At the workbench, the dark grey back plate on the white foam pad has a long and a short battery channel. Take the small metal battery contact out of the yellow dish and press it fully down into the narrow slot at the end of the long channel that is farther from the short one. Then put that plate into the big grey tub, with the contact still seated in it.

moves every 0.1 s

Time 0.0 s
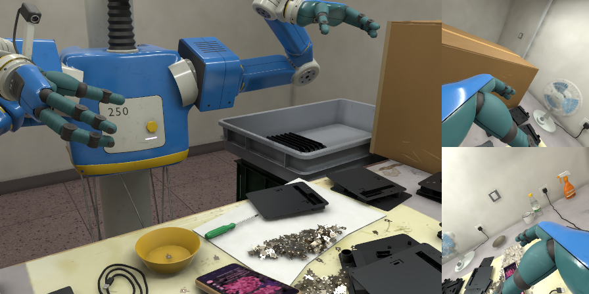C519 R459532377593534515511512401096t515488623i521606624m504606625e351569408 L564508465524539411403501475096t515512623i521394624m504394625e559540560

R499499501 L499499501
B495500504
B482500514
B467499526
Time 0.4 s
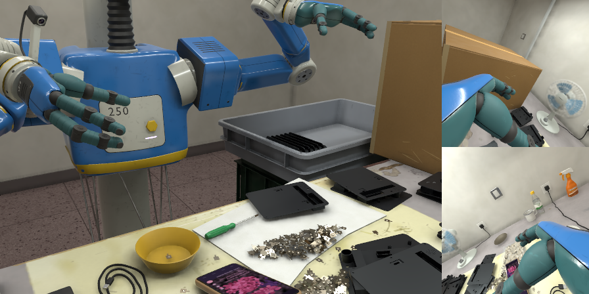C519 R461533382592534518514513402096t515488623i521606624m504606625e351569410 L564509472526540412404501472096t515512623i521394624m504394625e557540565

L497496507 B457499534
B456499534
B464499528
B480499516
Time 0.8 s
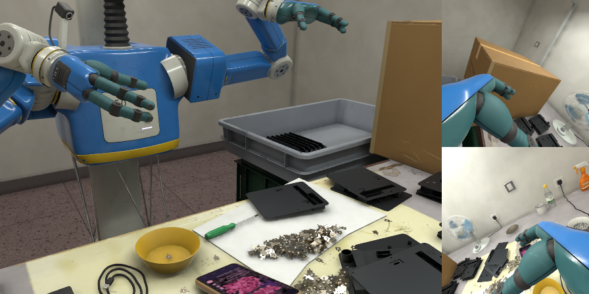C519 R465531402591534525522512403096t515488623i521606624m504606625e354569419 L559508501534538414407501464096t515512623i521394624m504394625e544540593

hold
hold
hold
hold
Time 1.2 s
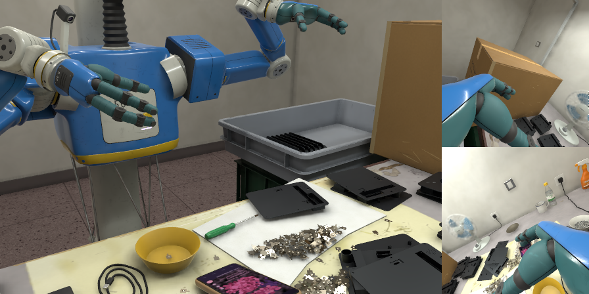C519 R466532402590534526523513404096t515488623i521606624m504606625e355569419 L559509502535539415407501463096t515512623i521394624m504394625e543540595

R498497503
R499496501 L499496501
R499492499e500492500 L499491499e500492500
R499483500e500484500 L499483500e500484500
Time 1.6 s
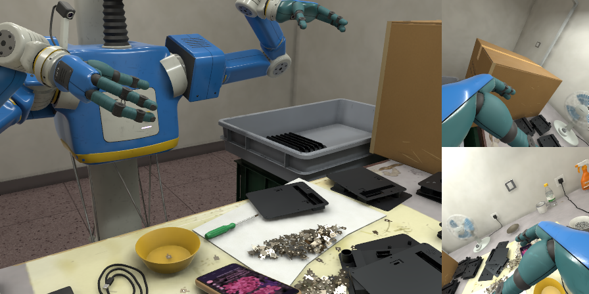C519 R466530402590534526523513404096t515488623i521606624m504606625e355568419 L559506502535539415407501463096t515512623i521394624m504394625e543539595

R498475501e501477500 L498475501e500477500
R499470502e502474498 L498470502e501473498
R499473501e502475499 L499473501e501475499
R499476500e500477500 L500476500e500477500
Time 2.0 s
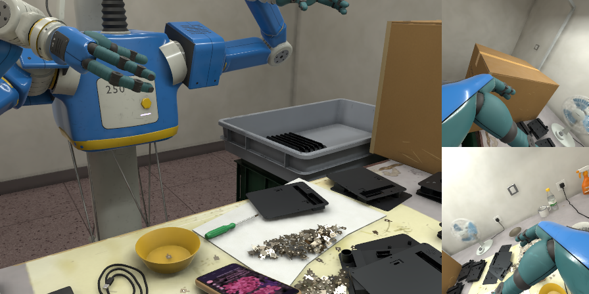C519 R466519402590534526523512403096t515488623i521606624m504606625e355558419 L559496502535539415407501463096t515512623i521394624m504394625e543529595

R499477500e500477500 L499476500e500477500
R499477501e500479500 L499477501e500478500
R499478501e500479500 L499478501e500479500
R499478501e500479500 L499478501e500479500
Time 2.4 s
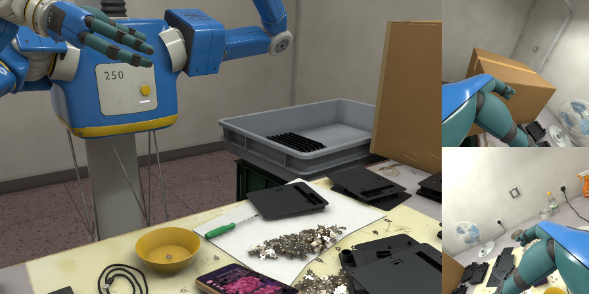C519 R466510402590534526523512403096t515488623i521606624m504606625e355549419 L559487502535539415407501463096t515512623i521394624m504394625e543520595

R499479501e500480501 L499479501e500480501
R499485501e499484502 L498484501e499484502
hold
R499498500
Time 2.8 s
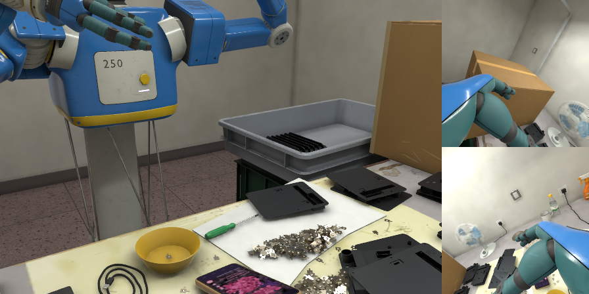C519 R466506402590534526523512403096t515488623i521606624m504606625e354543419 L559482502535539415407501463096t515512623i521394624m504394625e543514595

hold
hold
hold
L499498501
hold
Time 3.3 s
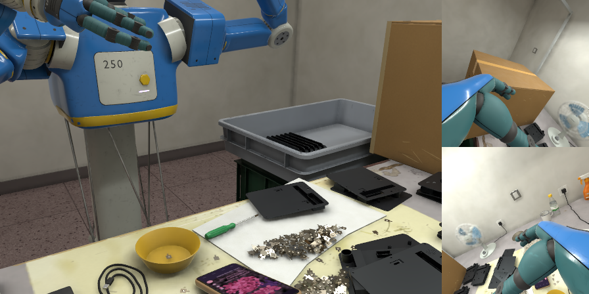C519 R466506402590534526523512403096t515488623i521606624m504606625e355543419 L559482502535539415407501463096t515512623i521394624m504394625e543514595

R499499499503501500500
R499501497507502499500
R500503494511503498500
R500505492516504497500e501502501
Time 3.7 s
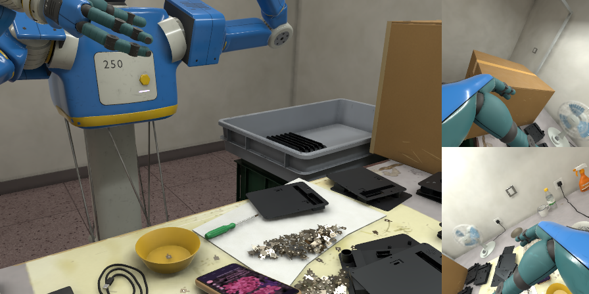C519 R466507400592530527520523405096t515488623i521606624m504606625e355543419 L559482502535539415407501463096t515512623i521394624m504394625e543514595

R501507489521506497500e501500500
R501509486525508497500e501501500
R501512485529509497500e504502499
R501515482533511496500e503503500
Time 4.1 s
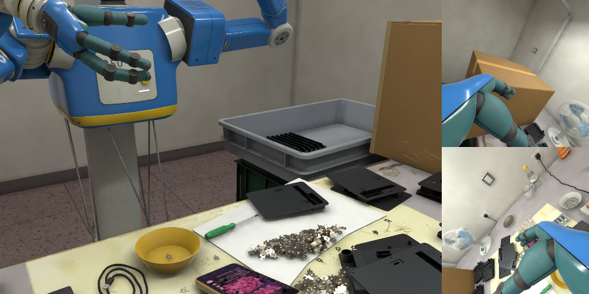C519 R467511394596515525512555418096t515488623i521606624m504606625e356544419 L559482502535539415407501463096t515512623i521394624m504394625e543514595

R501517480537513496500e504504500
R500520479540515497500e505504500
R500523479543517498500e506503499
R499526479545518498500e506503499
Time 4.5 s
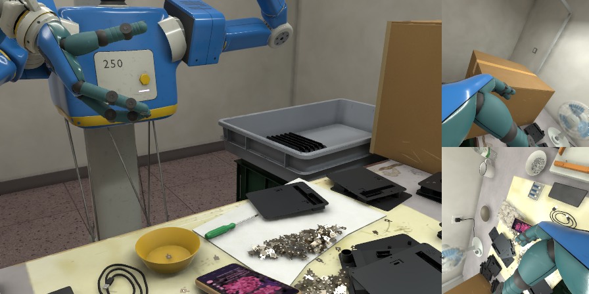C519 R467519385600500507503592460096t515488623i521606624m504606625e358545419 L559482502535539415407501463096t515512623i521394624m504394625e543514595

R498530479547520499500e506504500
R496532480548522500500e506504500
R495535483550523502500e507504500
R494536486550523503500e507504500
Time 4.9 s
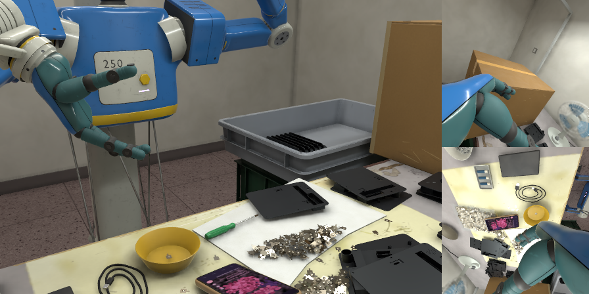C519 R466533376597505477502596527096t515488623i521606624m504606625e360547419 L559482502535539415407501463096t515512623i521394624m504394625e543514595

R494537489550524504500e507504500
R493537492550525506500e508503499
R491537496550525508500e507504500
R491534499549525509500e507503500
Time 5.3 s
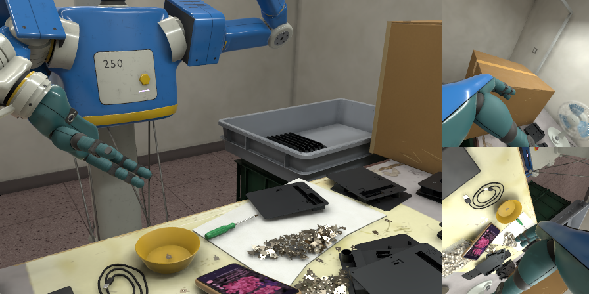C519 R462550372584536458516557581096t515488623i521606624m504606625e363549419 L559482502535539415407501463096t515512623i521394624m504394625e543514595

R491532503548523510500
R491529505546522510500
R490526507544521511500
R491523508542520512500
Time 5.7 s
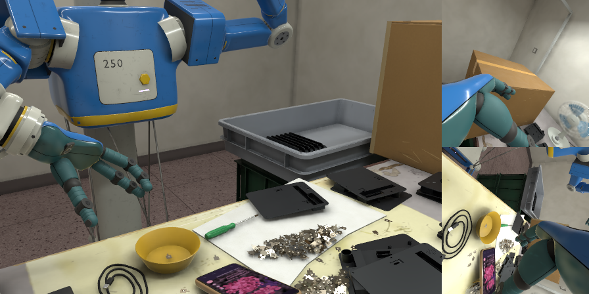C519 R458564375565570470540502592096t515488623i521606624m504606625e365550419 L559482502535539415407501463096t515512623i521394624m504394625e543514595

R492519509539518512500
R493515509536517512500
R493513509532515511500
R494510508529513510500
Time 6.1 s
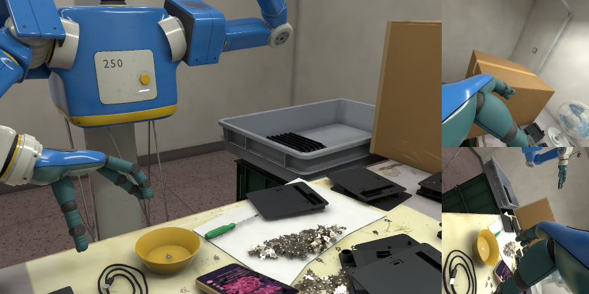C519 R455571379548587497561468572096t515488623i521606624m504606625e367551419 L559482502535539415407501463096t515512623i521394624m504394625e543514595

R494507507526510509500
R495505506523509508500
R497504505518507507500
R497503504514506506500
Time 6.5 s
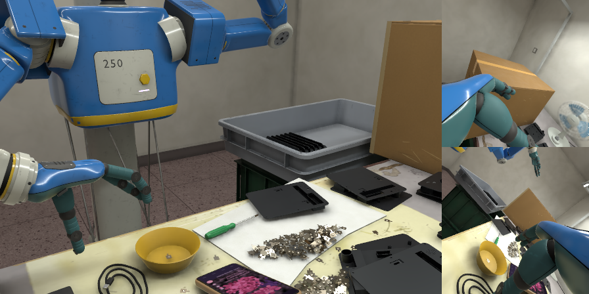C519 R454574382540590519573456553096t515488623i521606624m504606625e368552419 L559482502535539415407501463096t515512623i521394624m504394625e543514595

R498501503509504504500
R498500502505502502500
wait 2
R499498500500500500500
hold
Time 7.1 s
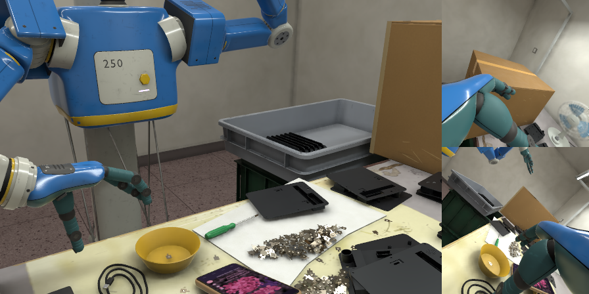C519 R453574383538589524575455548096t515488623i521606624m504606625e369552419 L559482502535539415407501463096t515512623i521394624m504394625e543514595

hold
R499499501
hold
L499499500
L501502499502502500500
L503506496505503501500e502503498
L505509494507505502500e504506495
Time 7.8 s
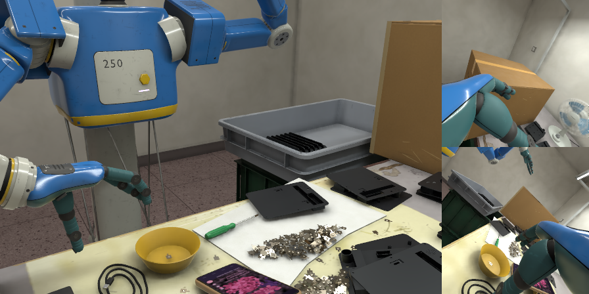C519 R453574383538589524575455548096t515488623i521606624m504606625e369552419 L560483501533541415407502464096t515512623i521394624m504394625e543515595

L507513491509507502500e505509494
L509517489510510502500e504510495
L510521486512512502500e504513493
L510524483513514502500e506514490
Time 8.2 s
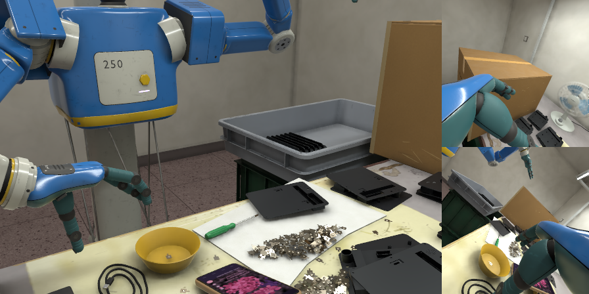C519 R453574383538589524575455548096t515488623i521606624m504606625e369552419 L563491496521554419403504478096t515512623i521394624m504394625e544519593

L509528479515517502500e508516487
L507531476515520502500e508517486
L506535473515523501500e508518483
L503536470514525500500e509519479
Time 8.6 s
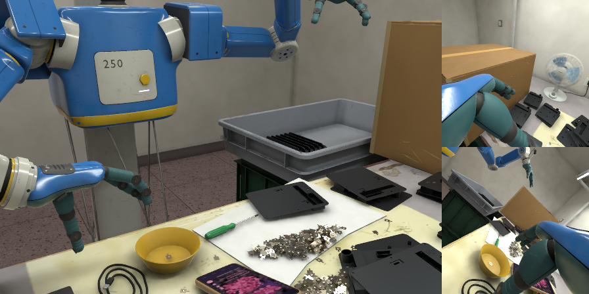C519 R453574383538589524575455548096t515488623i521606624m504606625e369552419 L566505487498571430400503506096t515512623i521394624m504394625e548525587

L500537467514527499500e510518476
L496539463513530497500e510517473
L493540460511532496500e509516472
L489540458509533495500e509516469
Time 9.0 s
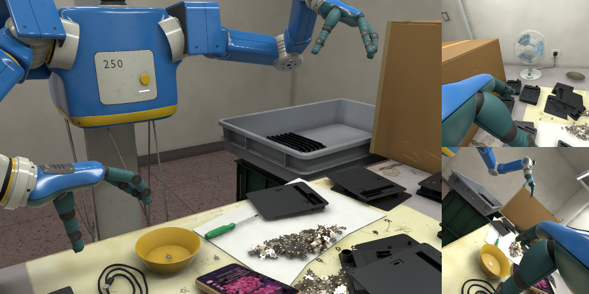C519 R453574383538589524576455548096t515488623i521606624m504606625e369552419 L564522473476583450411502546096t515512623i521394624m504394625e551532576

L485540457508534493500e509513466
L481539457507534492500
L478537457505534491500e507509464
L476536458503533490500e505508464
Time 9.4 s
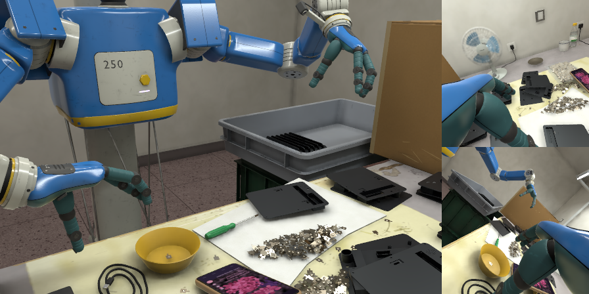C519 R453574383538589524576455548096t515488623i521606624m504606625e368552419 L556539456467591474443503582096t515512623i521394624m504394625e554537562

L474535459502533489500e504506463
L473534461501532488500e504502464
L474532464500530488500e503499465
L475529467499528488500e502497467
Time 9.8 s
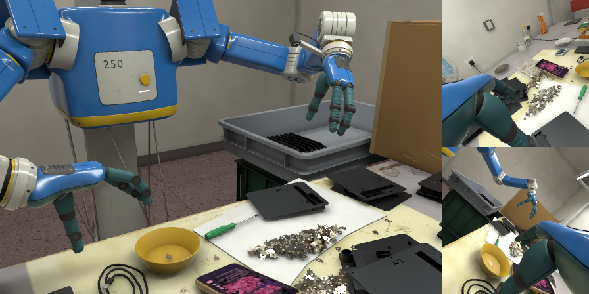C519 R453574383538589524576455548096t515488623i521606624m504606625e368552419 L546554441473596490485506599096t515512623i521394624m504394625e556537548

L478526471499526489500e500498469
L480524475499523489500e500496471
L482521479499521489500e499496475
L485518482498518490500e499495478
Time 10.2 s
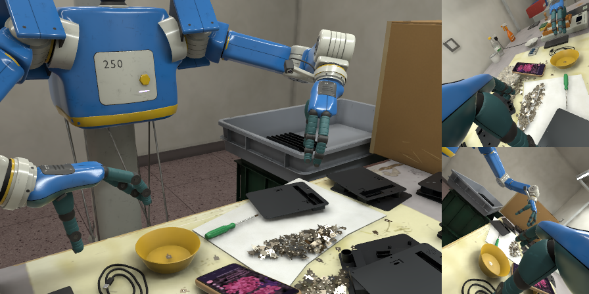C519 R453574383538589524575455548096t515488623i521606624m504606625e368552419 L538565430486599496520507598096t515512623i521394624m504394625e556536536

L488515485498516492500e499494481
L490512488499513493500e499494485
L493509492499509494500e499495488
L495506495499506496500
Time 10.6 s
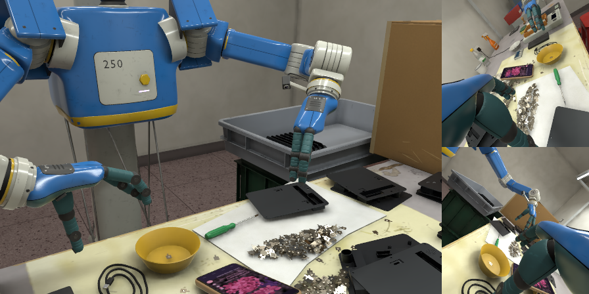C519 R453574383538589524575455548096t515488623i521606624m504606625e368552419 L535571425496600496539505592096t515512623i521394624m504394625e555533530

L497502497499504498500
L498500499
hold
hold
